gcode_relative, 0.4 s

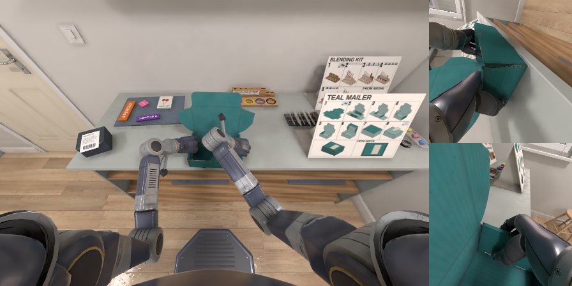R 530 -115 34, 43 -1 -90, -2 -100 0, 36, tips 15 19 124, 21 69 125, 4 71 125, -13 68 121, -27 70 109. L 539 113 25, 69 -1 -72, 2 100 0, 3, tips 15 -40 122, 19 -59 124, 4 -59 125, -12 -60 121, -27 -61 109. Base. Head 0 52. Camera 107 1 607, 61 0 -79, 0 -100 0

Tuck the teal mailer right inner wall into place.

T1 G91 G1 X-0.1 Y-0.7 Z0.9 A4.9 B0.0 C-0.1 S15.5
T1 M100 (thumb) 0.2 2.1 -0.6
T1 M100 (index) 0.0 -3.1 0.0
T1 M100 (middle) 0.0 -2.5 -0.1
T1 M100 (ring) 0.0 -2.6 0.0
T1 M100 (little) 0.0 -2.9 0.0
T2 G91 G1 X0.0 Y0.0 Z0.0 A0.0 B0.0 C0.0 S0.6
